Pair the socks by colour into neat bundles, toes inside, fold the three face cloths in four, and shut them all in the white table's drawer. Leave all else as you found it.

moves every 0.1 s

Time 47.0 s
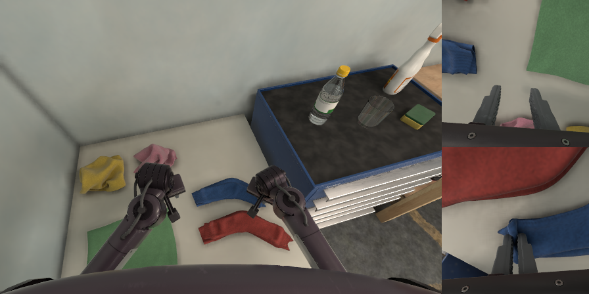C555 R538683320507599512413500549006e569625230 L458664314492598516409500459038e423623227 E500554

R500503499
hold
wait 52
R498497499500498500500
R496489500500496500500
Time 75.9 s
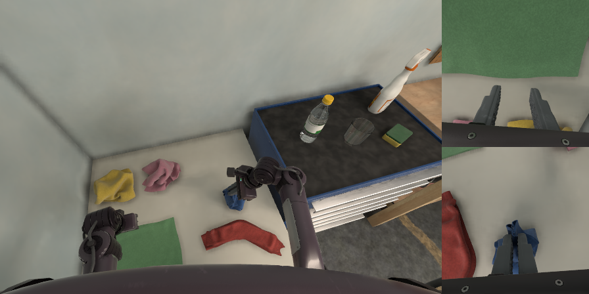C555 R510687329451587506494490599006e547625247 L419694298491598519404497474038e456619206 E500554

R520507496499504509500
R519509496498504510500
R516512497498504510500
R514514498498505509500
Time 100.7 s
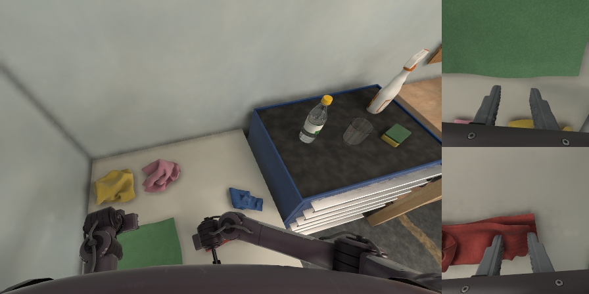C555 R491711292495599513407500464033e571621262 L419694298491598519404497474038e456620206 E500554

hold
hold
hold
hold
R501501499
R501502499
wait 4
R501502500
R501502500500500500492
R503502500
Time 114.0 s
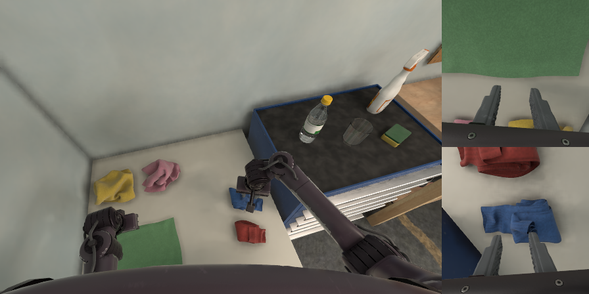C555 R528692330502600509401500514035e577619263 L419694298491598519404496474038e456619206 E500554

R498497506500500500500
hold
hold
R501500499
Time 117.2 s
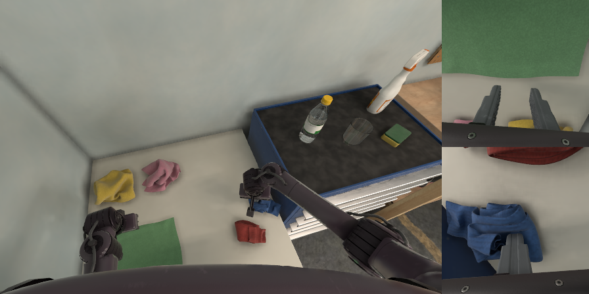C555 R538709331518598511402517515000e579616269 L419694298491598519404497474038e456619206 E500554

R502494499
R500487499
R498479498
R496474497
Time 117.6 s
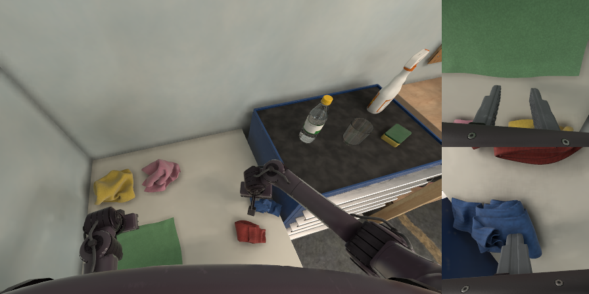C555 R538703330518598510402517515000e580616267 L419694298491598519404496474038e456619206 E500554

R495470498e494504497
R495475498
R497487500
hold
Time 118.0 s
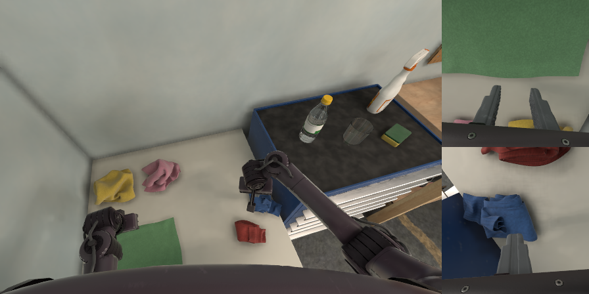C555 R536694330518598511402516515000e578618265 L419694298491598519404497474038e456619206 E500554

hold
hold
R502507499
R503513499500500501500
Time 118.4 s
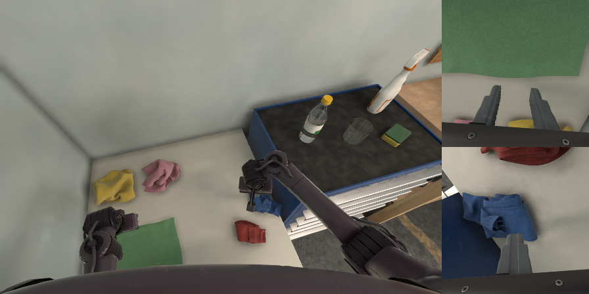C555 R536695330518598510402517515000e578617266 L419694298491598519404496474038e456619206 E500554

R504515500
R504515501500500501500
R504515501499500501500
R504515501
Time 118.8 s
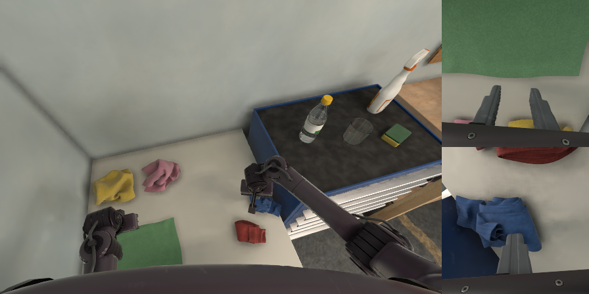C555 R538702331517598509402516515000e580616267 L419694298491598519404496474038e456619206 E500554

R503515500500500502500
R503514500
R502508500
R501502499
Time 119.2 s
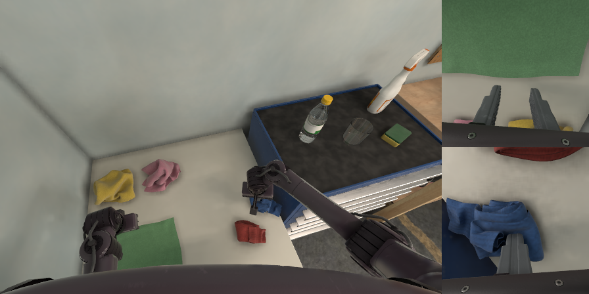C555 R539708331515598509402514515000e580616268 L419694298491598519404496474038e456619206 E500554

hold
hold
R499500499
R495500498
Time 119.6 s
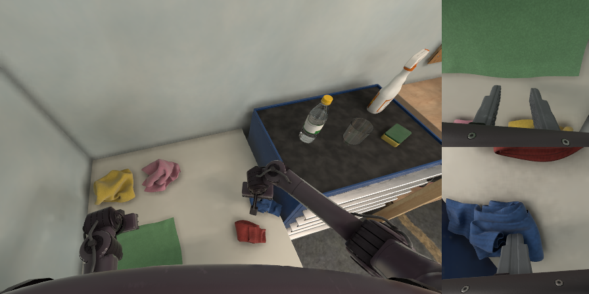C555 R539708331515598509402514515000e580616268 L419694298491598519404496474038e456619206 E500554

R490501497
R487501496
R486501496
R486501496
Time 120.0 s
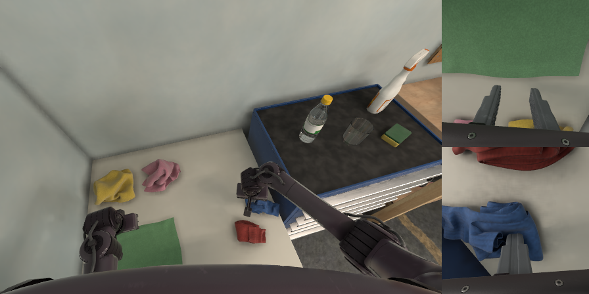C555 R533708330516598509402514515000e577616269 L419694298491598519404496474038e456619206 E500554

R487502496
R487502496
R487501496
R487502496
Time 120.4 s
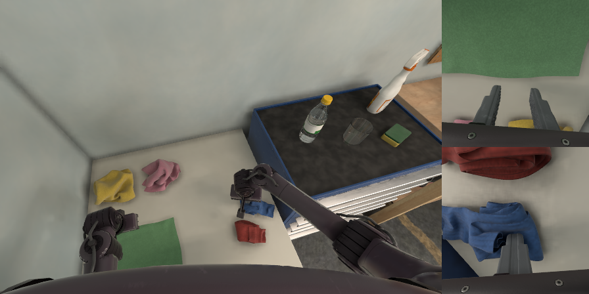C555 R528709329516598509402514515000e574617269 L419694298491598519404496474038e456619206 E500554

R486503496
R486502496
R486502496
R487502496
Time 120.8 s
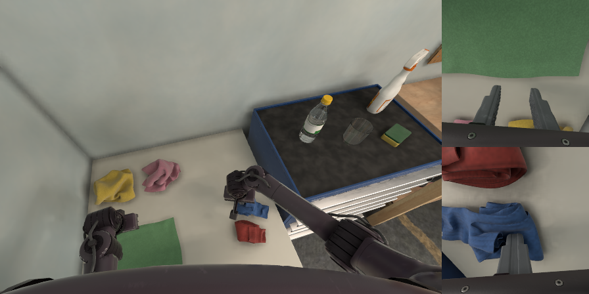C555 R522709328516598509402514515000e570618270 L419694298491598519404496474038e456619206 E500554

R488502496
R492502497
R497502498
hold
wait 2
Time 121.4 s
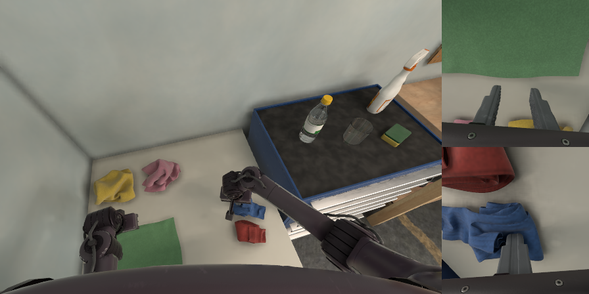C555 R519709327516598509402514515000e568618270 L419694298491598519404496474038e456619206 E500554

R500492498499499501510
R499483497499499501511
R499480498500500501500
R499480498500499501516
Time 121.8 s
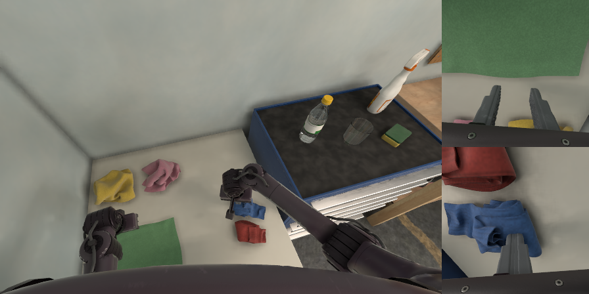C555 R518703326514599509402513514005e569619267 L419694298491598519404497474038e456619206 E500554

R496482498501494502500
R492484498502490504504
R488486497502488504500
R483487496502487505505
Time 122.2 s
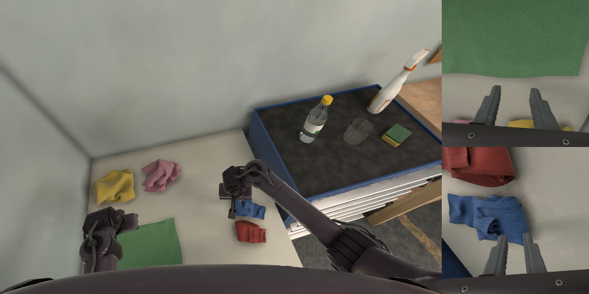C555 R515696326508599512400508501020e571620265 L419694298491598519404497474038e456619206 E500554

R479487495502486505500e502497505
R476488494502486504505
R473490494502487504500
R473492494501488505500
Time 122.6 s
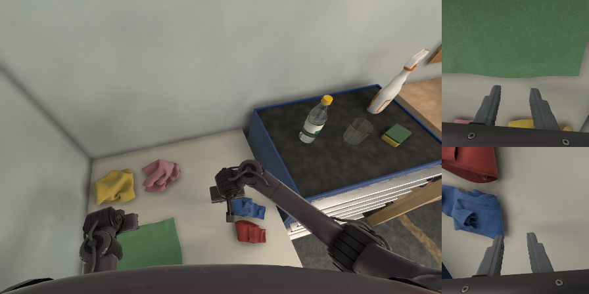C555 R504691324499599516402502480030e571619267 L419694298491598519404497474038e456619206 E500554

R483495495501492503500
hold
hold
hold
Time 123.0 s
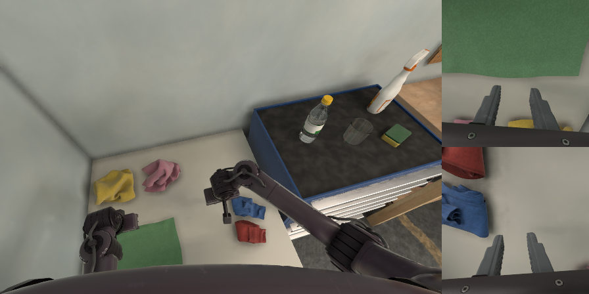C555 R500690322495598517404500473030e570619268 L419694298491598519404497474038e456619206 E500554

hold
hold
E507499
E525496
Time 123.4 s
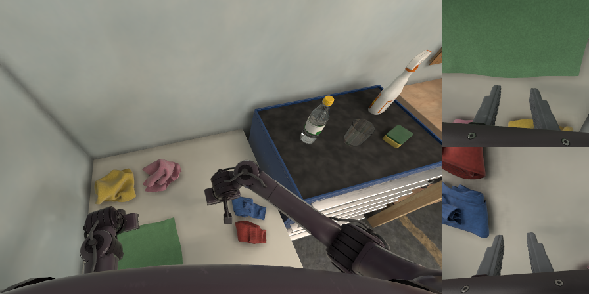C555 R501690322495598517403499475030e571619266 L420694299492598519403497475038e456619206 E501554

E553493
E584489
E612485
E635482
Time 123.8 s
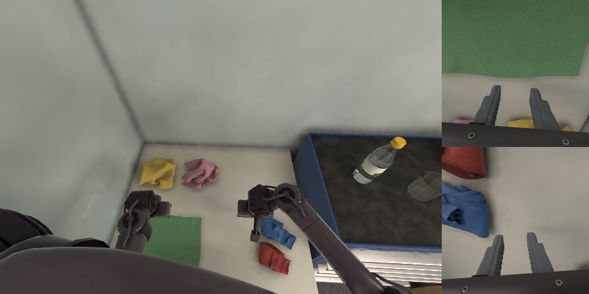C552 R534691315502599517401499512030e579620238 L450695324499598521401497512038e449620224 E522551

E650480
E657479
E654480
E642481
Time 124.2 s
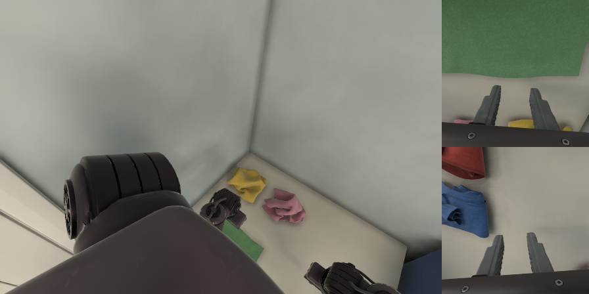C547 R580693275512599512430499572030e566621187 L519697334512598517430497572038e456622257 E561546

E623484
E596487
E563492
hold
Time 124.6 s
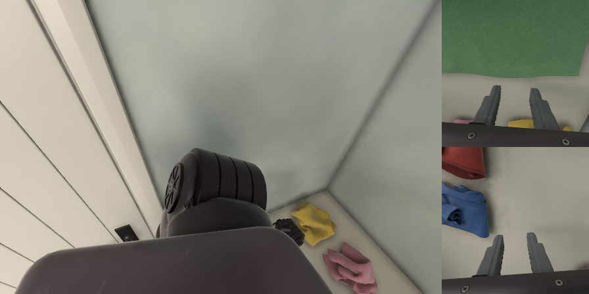C544 R591694240516599507464499593030e543622164 L559698318518598510464497593038e470623272 E584543

hold
hold
hold
hold
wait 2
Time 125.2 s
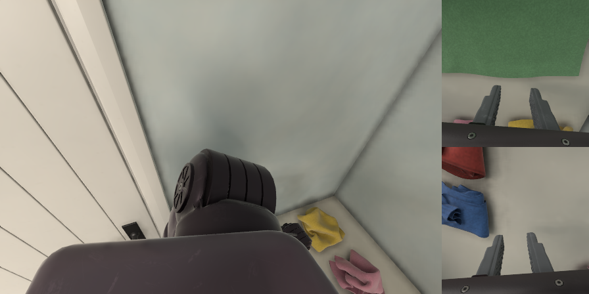C543 R591694237516598506467499594030e541622163 L561698317518598510467497594038e472623273 E586543

R506499503500503501500 L516498493499503500500
R513499506500506501500 L533496486499506501496
R517500508500507501500 L540496484499507502500
R517500507500507501500 L540496484499507502494
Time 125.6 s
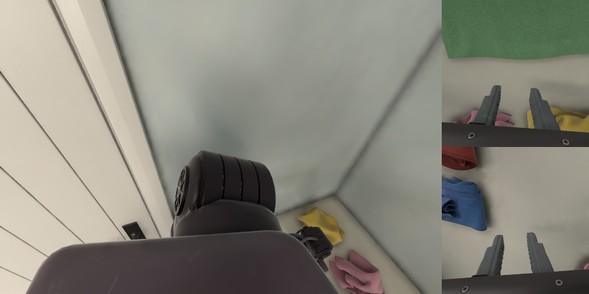C543 R597694240515599505475499597030e544622168 L575697311517598507475497597034e479627279 E586543

R515499507500506501500 L539495483499507501500
R514498506500506500500 L538495483499507501500
R514499506500507500500 L538495483499506501500
R515499506500507501500 L539494483498506501496
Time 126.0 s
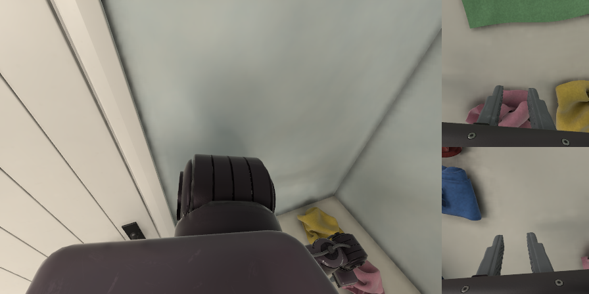C543 R604694243514599503485499599030e547620174 L593695304515599504485499599028e494630285 E586543

R515499507500507501500 L539495483498507502500
R514499506500506500500 L536495485499507501500
R508499503500504500500 L521496491
L505498496500501500500
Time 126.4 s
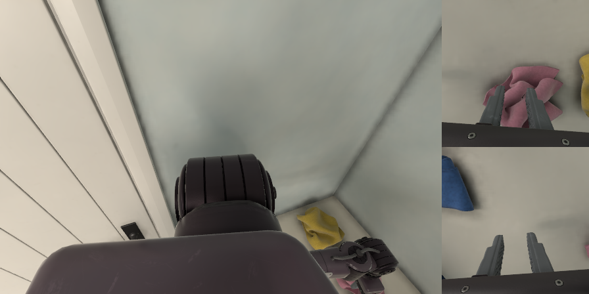C543 R608694245513599502492499600030e549618180 L604694299514599501492500600028e507630286 E586543

hold
hold
hold
hold
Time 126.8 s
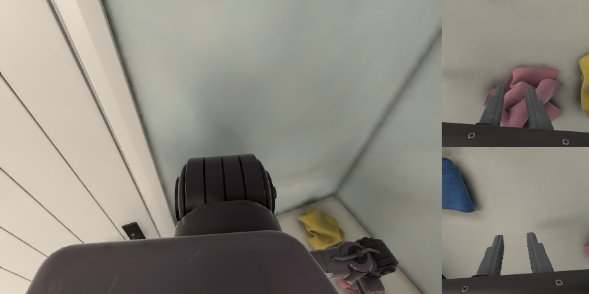C543 R609694245513599502492499600030e550618180 L605694299514599501492500600028e508630286 E586543

R501500499 L501500499
R501500499 L501500499
hold
hold
E499500
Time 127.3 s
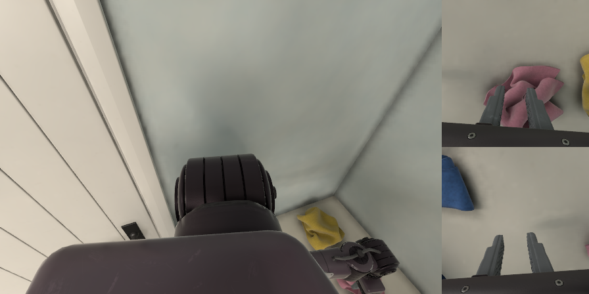C543 R609694245513599502492499600030e550618180 L605694299514599501492500600028e508630286 E586543

E486502
E462505
E432509
E402513
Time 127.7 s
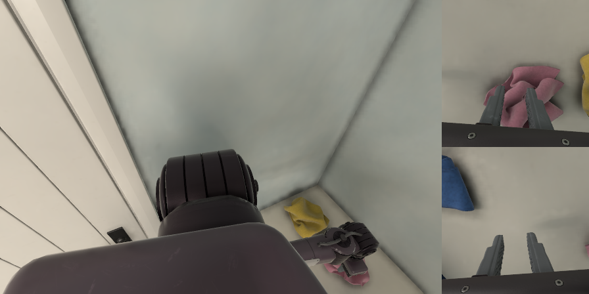C545 R606694260513599504479499598030e556618187 L595694313513599503479500598028e500630286 E578544

E375516
E356519
E345520
E343521
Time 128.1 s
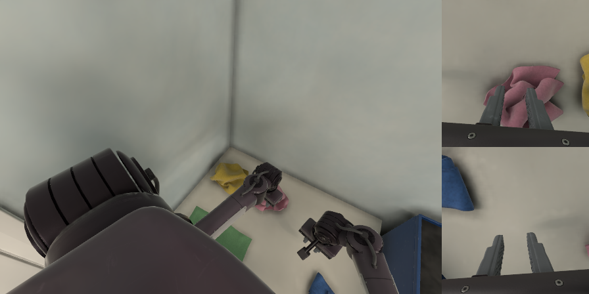C549 R572692314509599510428499569030e571616226 L533692352509599510428500570028e469628277 E544549

E351520
E367518
E390515
E420510
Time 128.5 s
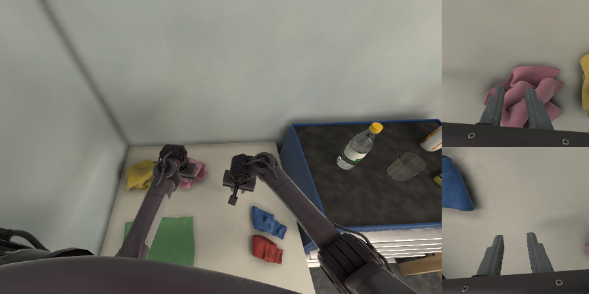C554 R511691340501599513401499516030e561615268 L458691349502599514401500516028e448627251 E509553

E453506
hold
hold
hold
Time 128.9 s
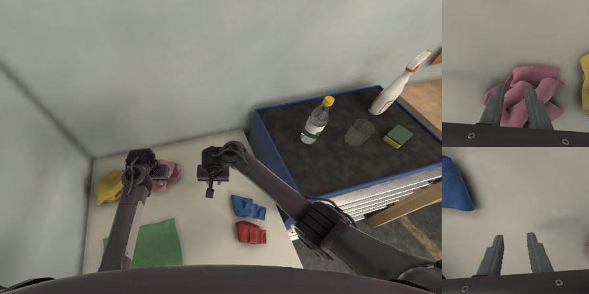C555 R494690341499599513400499500030e555614277 L440690341500599514400500500028e446626243 E500554

hold
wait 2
B500500501
B494504510
B483509527
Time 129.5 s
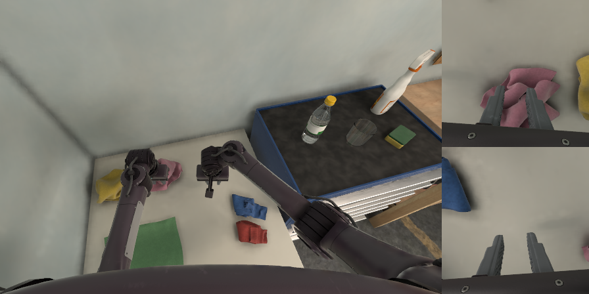C555 R493691340499599513400499499030e554614276 L439690340499599513400499500028e445626243 E500554

B472515544
B464519555
B462520559
B464519556
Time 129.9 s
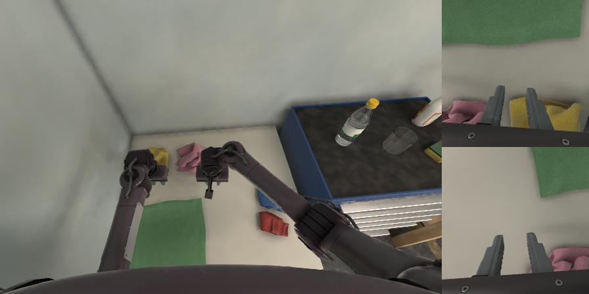C555 R494690340499599514400499499030e559615278 L440690340500599514400500499028e449626246 E500554

B471515546
B481509529
B493503512
hold
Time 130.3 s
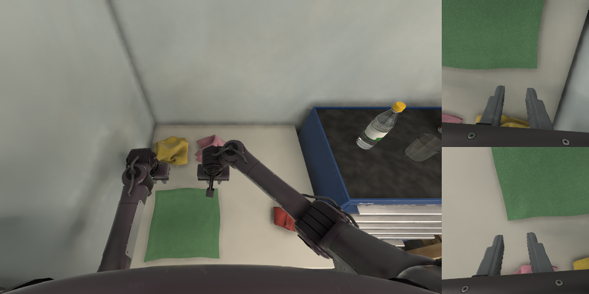C555 R494690342499599514400499500030e555614279 L441690342500599514400500500028e447626245 E500554

hold
hold
hold
hold
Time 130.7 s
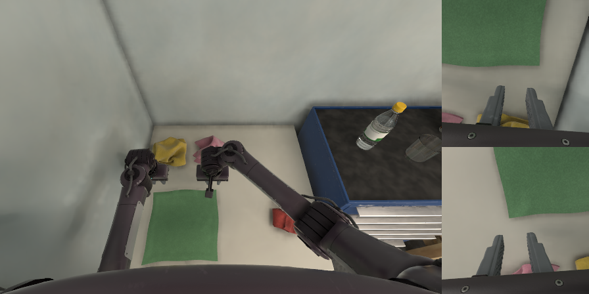C555 R493690340499599513400499499030e554614277 L439690341500599514400500499028e446626242 E500554

hold
hold
hold
hold
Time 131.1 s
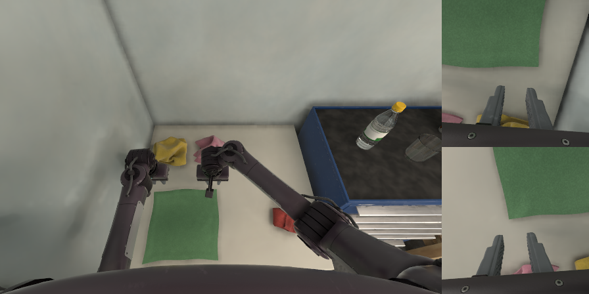C555 R493690341499599513400499499030e554614277 L439690341500599514400500500028e446626243 E500554

R500507499 L499507497
R498515498499500500500 L497515495499500500500
R497518498 L497518494
R497517499499500500500 L497517496499500500500
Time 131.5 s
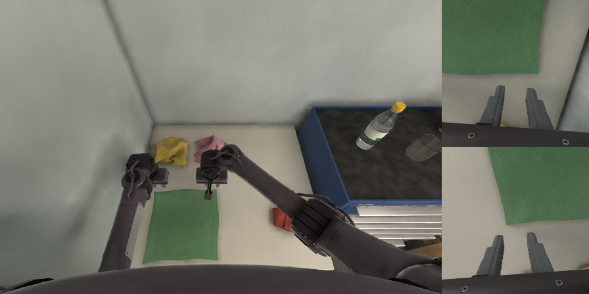C555 R492697341499599512400499499030e553613279 L438697340500599512400500500028e446626243 E500554

R499517499 L497518496498500500500
R499517499499500500500 L497517496
R498517498499500500500 L498517496499500500500
R497517498499500500500 L498518496
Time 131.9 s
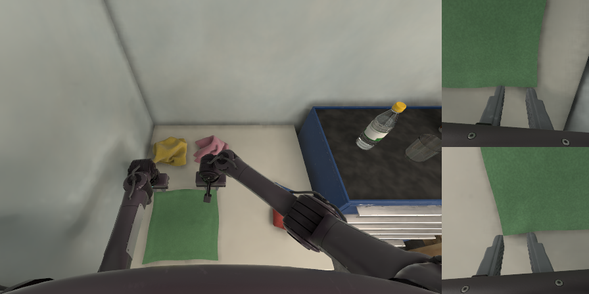C555 R491705341500600510400500500030e548612280 L437705338500599510400500499028e445626245 E500554

R497517498499500500500 L497517496499500500500
R498516499499500500500 L497516495
R500509499 L499509497
hold
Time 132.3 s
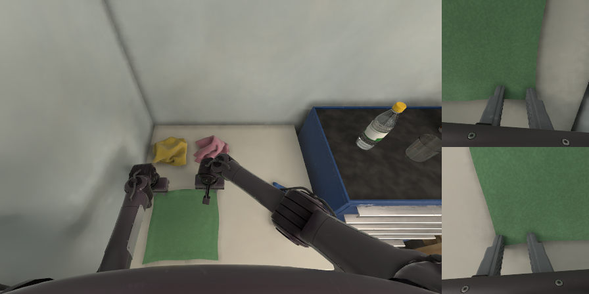C555 R490711341500600509400500499030e542609282 L436711337500600509400500500028e445626247 E500554

R501499498500500500497 L501499499
hold
hold
R501499499500500500509
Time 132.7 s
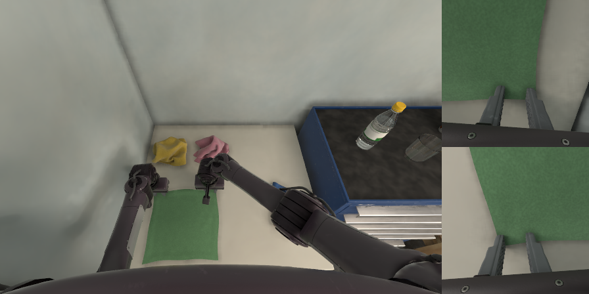C555 R490711341500600508400500499027e541609282 L436711337500600509400500499028e445626247 E500554

hold
hold
hold
R501499498
R501499497
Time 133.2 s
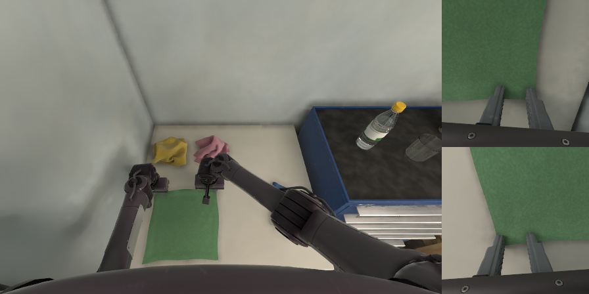C555 R490711341500600508400500499029e541609282 L436711337500600509400500499028e445626247 E500554

L501499498
hold
R502499498
L500499499
